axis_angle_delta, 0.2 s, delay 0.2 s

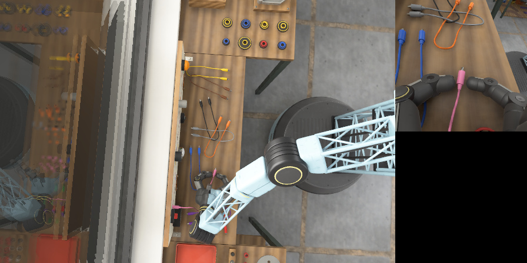R 709 175 10, -18 -75 -63, -98 15 11, 16, tips 0 -22 157, 30 124 157, 0 18 160, -30 125 157. Base. Camera 793 118 1467, 0 -9 -100, -100 -3 1

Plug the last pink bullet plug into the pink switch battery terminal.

position: -0.2 0.0 -0.3; rotation: -0.05 0.98 0.21 0.5; gripper: 0.5; thumb: 0.0 0.5 0.1; index: 0.0 -0.1 0.0; middle: 0.0 -0.8 0.0; ring: 0.0 0.0 0.0
base: 0.0 0.0 0.0
